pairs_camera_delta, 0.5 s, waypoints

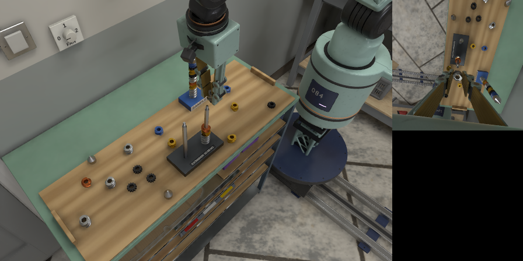R 43 -107 842, 8 52 85, -70 -58 42, 28. Camera 858, 0 -60 -80

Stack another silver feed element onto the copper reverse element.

position x=-13 y=+15 z=-8 rotation rx=-1.0 ry=-0.3 rz=+0.4 grip=-8
